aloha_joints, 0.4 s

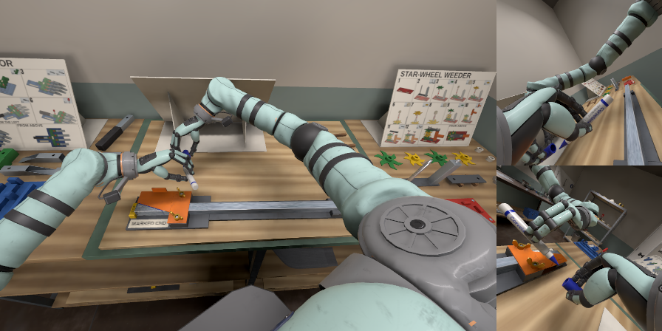R joints 63 41 -41 62 139 -92 -27, 559 -139 118, -20 26 -95, 19 96 22, 15, tips 12 24 104, 18 52 106, 4 52 106. L joints 63 24 -52 74 144 -61 -37, 457 -109 147, -34 -59 -73, -11 80 -59, 9, tips 13 -27 104, 18 -49 105, 4 -49 104. Torso joints 266. Base. Head -33 44. Camera 116 -46 551, 53 -40 -75, -55 -84 6
[1.093, 0.416, -0.903, 1.299, 2.508, -1.061, -0.651, 0.12, 0.013, -0.027, 0.104, 0.018, -0.049, 0.105, 0.004, -0.049, 0.104, 1.094, 0.720, -0.708, 1.085, 2.418, -1.608, -0.474, 0.19, 0.012, 0.024, 0.104, 0.018, 0.052, 0.106, 0.004, 0.052, 0.106, 0.266, 0.000, 0.000, 0.000, -0.581, 0.761]

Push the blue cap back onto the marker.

[1.177, 0.331, -0.913, 1.146, 2.546, -1.196, -0.684, 0.00, 0.014, -0.042, 0.099, 0.017, -0.042, 0.102, 0.004, -0.043, 0.102, 1.093, 0.720, -0.708, 1.086, 2.418, -1.607, -0.474, 0.00, 0.014, 0.039, 0.100, 0.017, 0.042, 0.102, 0.004, 0.048, 0.104, 0.266, 0.000, 0.000, 0.000, -0.579, 0.760]
